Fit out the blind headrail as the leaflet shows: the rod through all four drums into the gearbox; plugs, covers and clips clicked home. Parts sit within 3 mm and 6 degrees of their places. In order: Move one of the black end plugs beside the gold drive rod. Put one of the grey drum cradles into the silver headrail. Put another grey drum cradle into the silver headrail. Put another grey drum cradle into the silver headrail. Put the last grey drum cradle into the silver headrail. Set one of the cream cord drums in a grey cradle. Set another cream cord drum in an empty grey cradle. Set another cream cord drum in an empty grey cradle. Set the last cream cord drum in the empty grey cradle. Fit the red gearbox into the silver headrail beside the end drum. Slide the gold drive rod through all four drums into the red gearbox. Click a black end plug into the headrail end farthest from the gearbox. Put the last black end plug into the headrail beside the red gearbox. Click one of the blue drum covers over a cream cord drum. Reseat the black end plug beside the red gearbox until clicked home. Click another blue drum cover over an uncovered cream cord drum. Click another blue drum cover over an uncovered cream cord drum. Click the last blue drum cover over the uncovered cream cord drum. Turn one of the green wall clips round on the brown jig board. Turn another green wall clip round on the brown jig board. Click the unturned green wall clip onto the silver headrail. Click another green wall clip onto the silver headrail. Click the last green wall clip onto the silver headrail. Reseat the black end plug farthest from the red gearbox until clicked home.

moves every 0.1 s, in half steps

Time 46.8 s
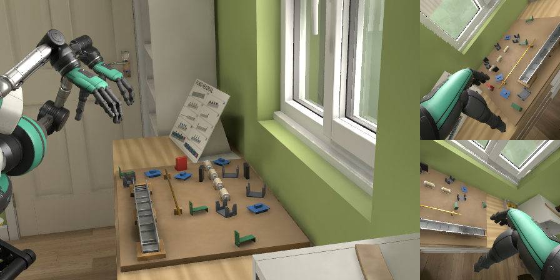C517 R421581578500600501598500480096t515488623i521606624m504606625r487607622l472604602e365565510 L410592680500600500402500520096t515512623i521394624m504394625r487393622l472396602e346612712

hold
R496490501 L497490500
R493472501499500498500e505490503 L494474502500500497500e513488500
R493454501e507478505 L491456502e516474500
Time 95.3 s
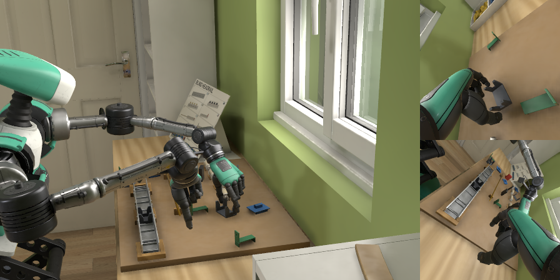C517 R479634534515599503481500598044t515506625i515587625m506544574r490540566l479539560e411595465 L507657601513599508446500584044t515494625i515412625m506457574r490460566l479461560e418604663

hold
hold
hold
L498498501
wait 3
Lt500496500i500505500
hold
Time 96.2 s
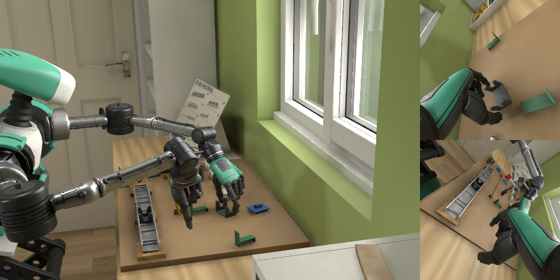C517 R479634534515599503481500598044t515506625i515587625m506544574r490540566l479539560e411595465 L507656601513599508446500584043t515493625i515413625m506457574r490460566l479461560e418604663

Li500505500
Lt500497500i500505500
Lt500497500i500505500
Lt500497500i500505500
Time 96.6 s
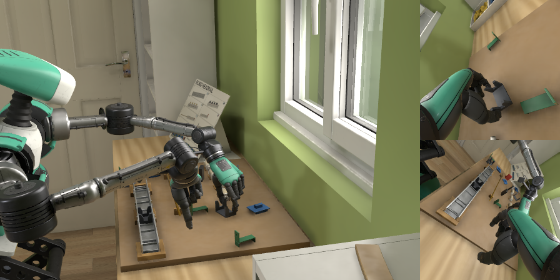C517 R479634534515599503481500598044t515506625i515587625m506544574r490540566l479539560e411595465 L507656601513599508446500584035t514489625i514420625m506457574r490460566l479461560e418604663

Lt501500500i501501500
Lt501492499i501508499m500500499r500500499l500500499
Lt501484498i502515498m500500497r500500497l500500497
Lt501479497i502520496l501500497
Lt501481498m500500497r500500497
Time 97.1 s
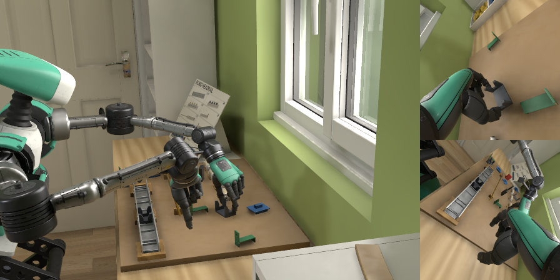C517 R479634534515599503481500598044t515506625i515587625m506544574r490540566l479539560e411595465 L507656601513599508446500584033t515487624i515422625m506457571r490460564l479461557e418604663

Lt501479497i502522496m500500497r500500497l501499497
Lm500500497r500500497
L499498498m500500497r500500497l500500498
L499488498t501478497i502521496m500500497r500500497l500500498
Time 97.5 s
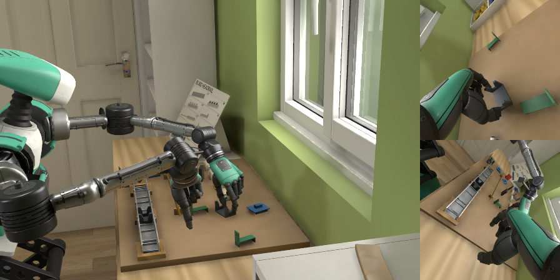C517 R479634534515599503481500598044t515506625i515587625m506544574r490540566l479539560e411595465 L507656601513599508446500584033t515488624i515422625m506456567r490460560l479460554e418604663

L500470500
L497456500m500500497r500499497l500499498
L495452497500502500500
L480450488501506502500e497472505
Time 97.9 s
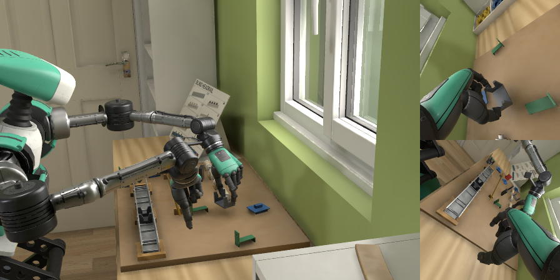C517 R479634534515599503481500598044t515506625i515587625m506544574r490540566l479539560e411595465 L506647600513599508447500585033t515488624i515422625m506456564r491459557l479460552e418601664

L462452474500510503500m500499498r499499499l500499499e491470512
L438462460500512503500e489476521
L419478446497514502500e487484526
L410494441498518504500m500499500r500498499e487492523
